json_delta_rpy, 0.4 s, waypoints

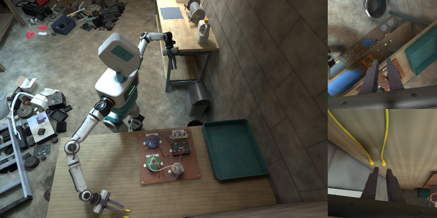R 431 -731 53, 81 7 -59, -8 100 0, 20. L 354 365 320, 45 -36 -82, 89 18 41, 20. Base. Camera 637 -676 1411, -16 49 -86, 92 39 6

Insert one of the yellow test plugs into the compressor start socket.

{"right": {"position": {"x": 36.2, "y": 3.8, "z": -25.9}, "rotation": {"roll": -1.5, "pitch": 9.6, "yaw": -3.7}, "grip": 0.20}, "left": {"rotation": {"roll": 0.0, "pitch": 0.1, "yaw": 0.0}}}
